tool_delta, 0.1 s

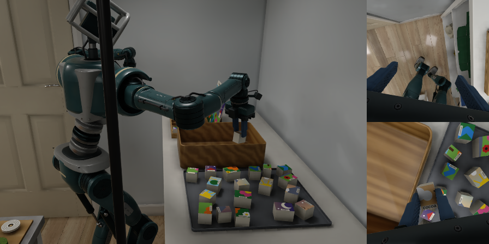R 227 452 1085, 11 99 8, 61 -1 -79, 29. L -291 439 1650, 0 100 -1, 94 0 -35, 110. Base. Camera 630, 0 35 94, 100 -1 0

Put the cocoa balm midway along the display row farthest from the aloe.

R522449501499493514498 L500500500 B500500500
